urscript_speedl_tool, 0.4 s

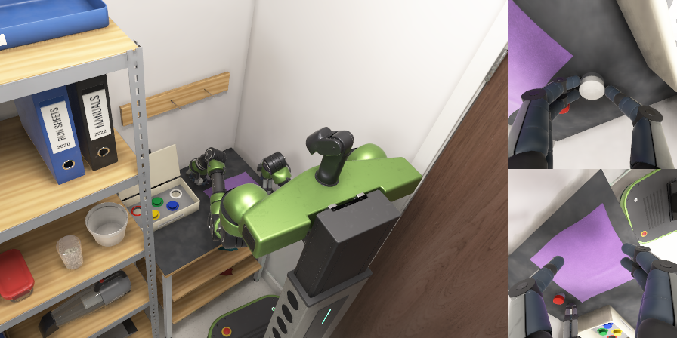R 243 1439 1265, 0 100 0, 13 0 -99, 84, tips 0 -51 146, 12 50 147, -12 50 147. L -52 1527 1340, 3 98 20, -99 0 14, 35, tips 0 27 145, 12 -25 146, -12 -26 147. Camera 2295, 10 72 68, 99 -14 0

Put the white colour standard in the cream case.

speedl(in_tool([0.000, 0.000, 0.000, 0.00, 0.00, 0.00]), a=5) # right
rq_move(84) # right
set_thumb([0.000, 0.000, 0.000]) # right
set_index([0.000, 0.000, 0.000]) # right
set_middle([0.000, 0.000, 0.000]) # right
speedl(in_tool([-0.002, 0.001, 0.000, 0.00, 0.00, 0.00]), a=5) # left
rq_move(222) # left
set_thumb([0.000, -0.014, -0.005]) # left
set_index([0.000, 0.011, -0.002]) # left
set_middle([0.000, 0.013, -0.004]) # left
